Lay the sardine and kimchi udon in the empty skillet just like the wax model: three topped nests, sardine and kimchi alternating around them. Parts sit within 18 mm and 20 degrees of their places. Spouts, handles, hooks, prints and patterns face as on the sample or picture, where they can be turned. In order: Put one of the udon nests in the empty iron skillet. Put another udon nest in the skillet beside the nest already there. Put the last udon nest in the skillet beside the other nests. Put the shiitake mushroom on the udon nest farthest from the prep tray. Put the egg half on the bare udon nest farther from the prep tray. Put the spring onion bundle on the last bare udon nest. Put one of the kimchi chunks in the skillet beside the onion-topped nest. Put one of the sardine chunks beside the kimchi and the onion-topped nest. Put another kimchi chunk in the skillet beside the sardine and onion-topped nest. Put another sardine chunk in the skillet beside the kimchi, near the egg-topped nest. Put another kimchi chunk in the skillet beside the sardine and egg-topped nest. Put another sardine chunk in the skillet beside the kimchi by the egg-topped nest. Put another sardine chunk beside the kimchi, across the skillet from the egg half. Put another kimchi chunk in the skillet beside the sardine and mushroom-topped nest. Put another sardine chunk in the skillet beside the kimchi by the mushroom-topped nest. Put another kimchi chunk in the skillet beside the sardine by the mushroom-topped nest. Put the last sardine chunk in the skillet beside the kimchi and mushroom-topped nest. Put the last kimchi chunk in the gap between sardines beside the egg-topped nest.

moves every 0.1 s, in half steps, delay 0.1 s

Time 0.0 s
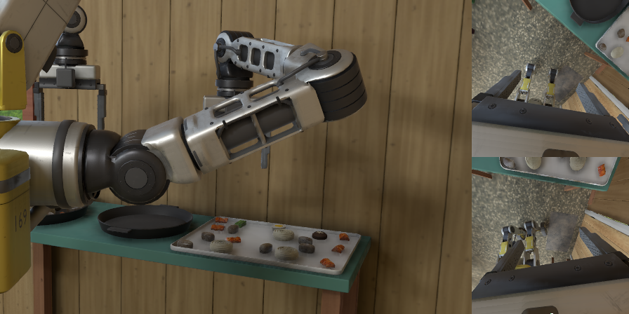C509 R500547525500600500600500502110e535505463 L418535549500600500600500502110e353493520

hold
B504500499
B516500496
B531500491
B545499487
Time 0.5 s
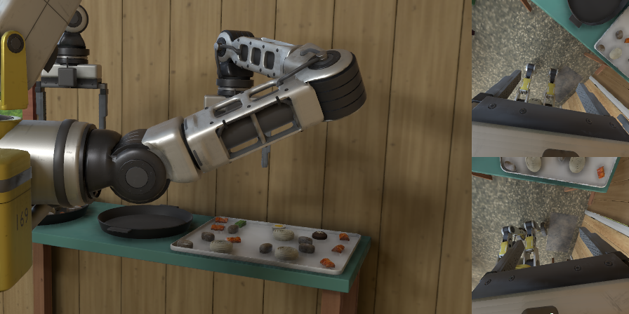C509 R501547528500600500600500501110e535505465 L419535553500600500600500501110e354493523

B554499485
B559499484
B559499483
B554499485
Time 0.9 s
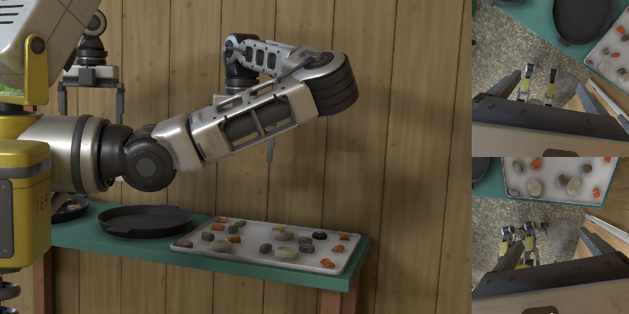C509 R504547547500600500600500497110e536505481 L424535576500600500600500497110e357493547

B544500487
B531500491
B516500495
hold
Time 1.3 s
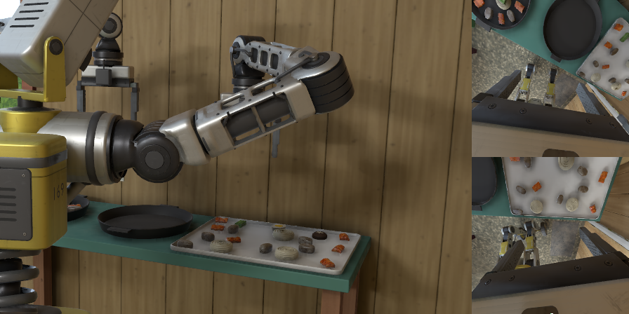C509 R508547562500600500600500493110e537505497 L428535594500600500600500493110e361493570

hold
hold
hold
hold
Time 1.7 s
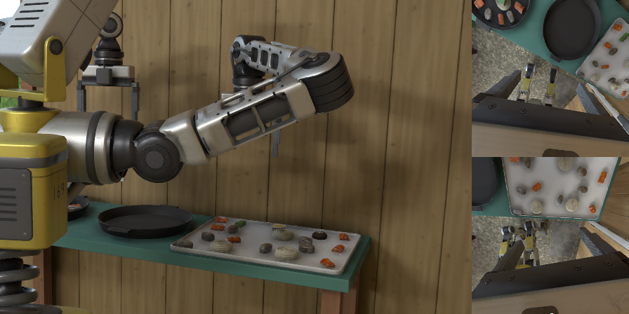C509 R508547561500600500600500493110e537505497 L428535593500600500600500493110e361493569

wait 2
R503500501
R507502502501502502500
R518506502503506501500
R529512504503510503500e509522488
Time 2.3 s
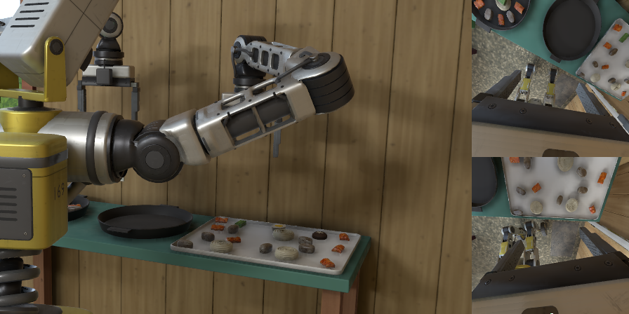C509 R508547561500600500600500493110e537506497 L428535593500600500600500493110e361493569

R539516507506512504500e512534487
R546524509506514506500e515544488
R551532511505514507500e516552492
R550540514502514506500e516558498
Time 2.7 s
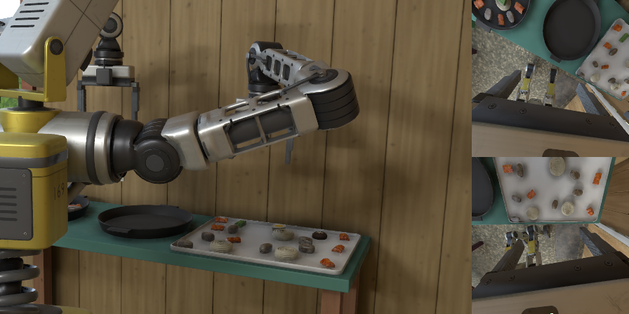C509 R517551563496600504598505483110e541516494 L428535593500600500600500493110e361493570

R547548517502512506500e515564507
R540554522501510504500e514564514
R532558529499506503500e511562526
R522558532496504501500e508556535
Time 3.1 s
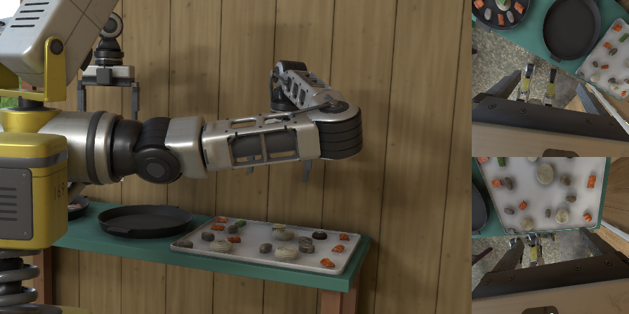C509 R526560567492600506597509476110e543526495 L428535593500600500600500493110e361493570

R515556535496500499500e504552541
R507550538496498495500e501544544 Le500500500
R502544540495496493500e500536547
R498534541497494492500e498526547
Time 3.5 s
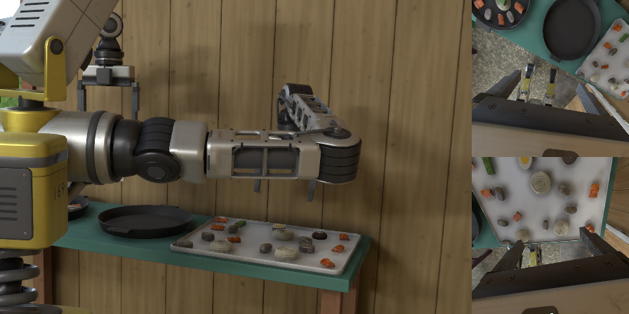C509 R529573575493600503596508475110e544539506 L428535593500600500600500493110e361493570

R496528536497494491500e496518542
R497520527497496492500e495512534
R497512520498496494500e496508525
R498508513e497504516
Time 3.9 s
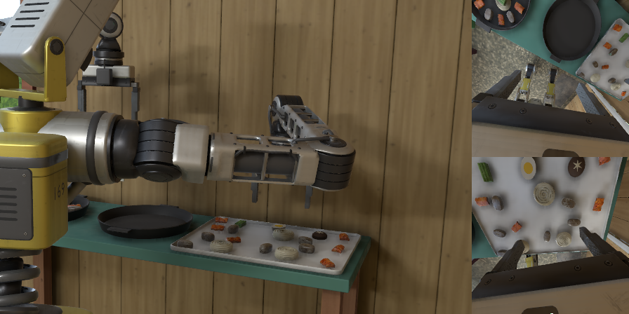C509 R529578581498600500598502478110e543542513 L428535593500600500600500493110e361493570

R498502507501498497500e499500504
hold
hold
hold
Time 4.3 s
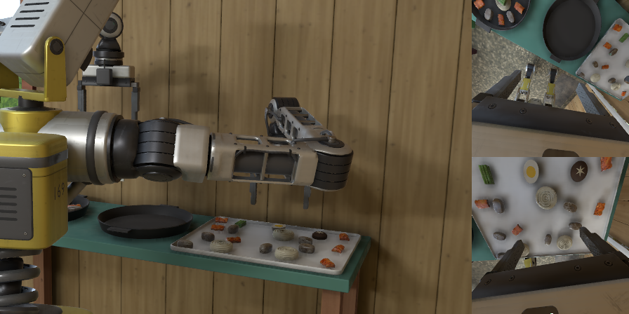C509 R528579583500600500598500480110e543542515 L428535593500600500600500493110e361493570

R502506489500502500460 L500486500
R505512473498502501460 L500466500
R509522448498502501460 L501444497
R513532429500504500500 L500430500
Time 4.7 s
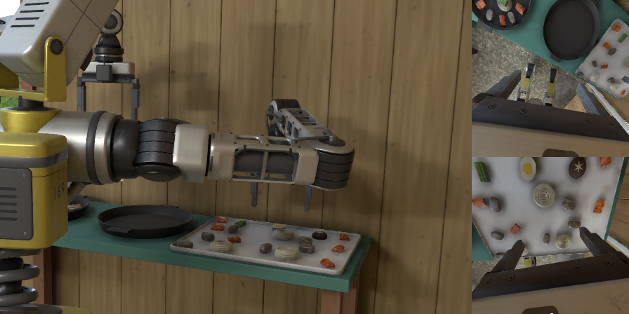C509 R529580581500600500598500479110e544541512 L428532593500600500600500493110e362492569

R515544422500504500500 L500430500
R513550429500504500483 L499442498
R507546455 L500458500
R504536482 L500472500
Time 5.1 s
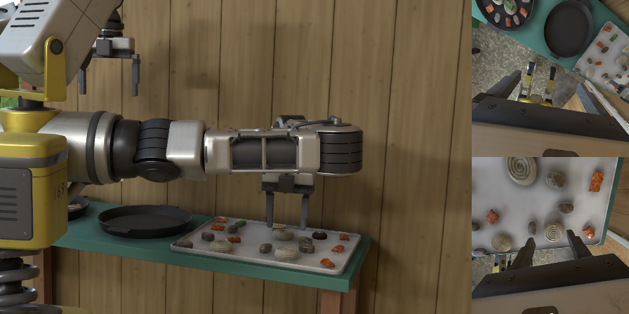C509 R532589566500600500597500476063e544532495 L428518593500600500600500493110e366488565

R501526497
R501516502
R500508500 L500500500
hold
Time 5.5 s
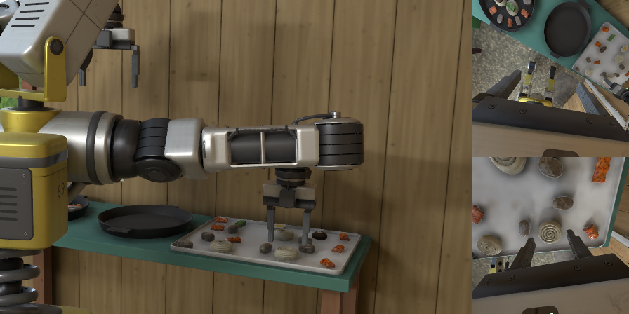C509 R532595563500600500597500476063e544530493 L428514593500600500600500493110e368487564

hold
hold
R500510500500500500497
R500520500500500500496
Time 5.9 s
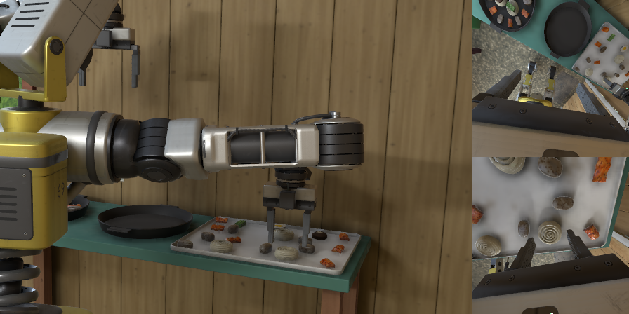C509 R532595563500600500597500476061e543530493 L428514593500600500600500493110e368487564

R498528501
R500528500500500500497
R500520500
R500512500500500500497
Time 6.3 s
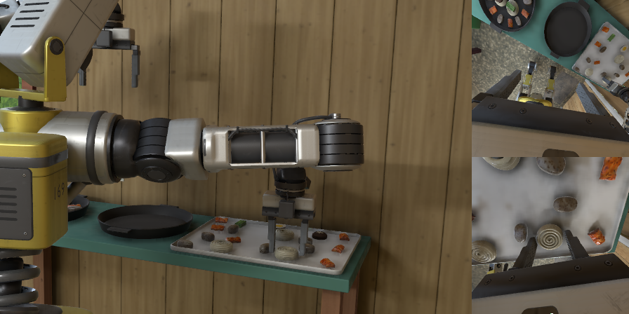C509 R532601563500600500597500476056e544531494 L428514593500600500600500493110e368487564

hold
R500502500500500500497
hold
hold
